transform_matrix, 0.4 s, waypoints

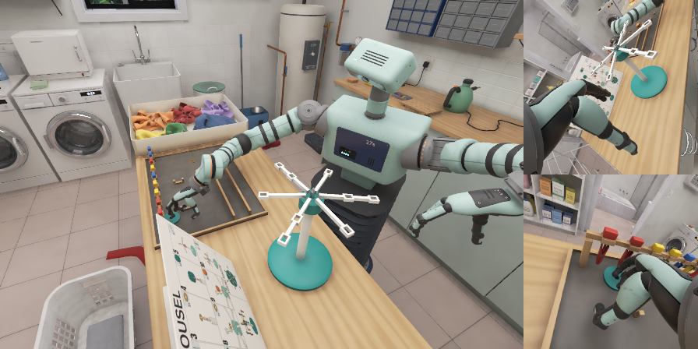R 666 -328 32, 27 22 -94, 58 -81 -2, 36, tips 12 6 95, 13 73 96, 5 37 63. L 503 294 308, 1 1 -100, -47 88 0, 81, tips 13 10 103, 18 -89 104, 3 -90 105. Base. Camera 935 231 647, -61 -51 -60, -66 75 2
right matrix: 0.769 0.580 0.269 0.666 0.539 -0.814 0.218 -0.328 0.345 -0.023 -0.938 0.032; gripper: 0.036; thumb: 0.012 0.006 0.095; index: 0.013 0.073 0.096; middle: 0.005 0.037 0.063
left matrix: -0.882 -0.471 0.010 0.503 -0.471 0.882 0.009 0.294 -0.013 0.003 -1.000 0.308; gripper: 0.081; thumb: 0.013 0.010 0.103; index: 0.018 -0.089 0.104; middle: 0.003 -0.090 0.105
base: 0.000 0.000 0.000

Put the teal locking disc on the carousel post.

right matrix: 0.769 0.580 0.268 0.666 0.539 -0.814 0.217 -0.328 0.345 -0.022 -0.938 0.032; gripper: 0.032; thumb: 0.042 0.023 0.098; index: 0.014 0.092 0.097; middle: 0.004 0.040 0.080
left matrix: -0.882 -0.471 0.010 0.503 -0.471 0.882 0.009 0.294 -0.013 0.004 -1.000 0.308
